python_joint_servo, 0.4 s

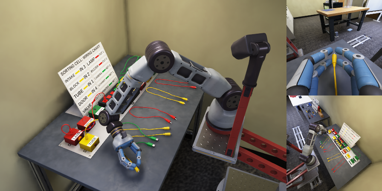R joints -35 50 97 57 81 -60, 595 454 66, -77 48 -42, 53 85 0, 5, tips 18 -11 146, 18 10 146, -18 13 147, -18 -13 148. Torso joints 345. Base. Camera 270 1028 930, 35 -72 -60, -91 -42 -2
arm.servo_j([-0.603, 0.875, 1.692, 0.997, 1.415, -1.040])
arm.gripper.move(0.005)
arm.move_thumb(0.018, -0.011, 0.146)
arm.move_index(0.018, 0.010, 0.146)
arm.move_middle(-0.018, 0.013, 0.147)
arm.move_ring(-0.018, -0.013, 0.148)
torso.move(0.345)
base.move(0.000, 0.000, 0.000)

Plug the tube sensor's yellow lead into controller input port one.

arm.servo_j([-0.593, 0.837, 1.699, 0.950, 1.394, -1.017])
arm.move_middle(-0.018, 0.004, 0.144)
arm.move_ring(-0.018, -0.004, 0.144)
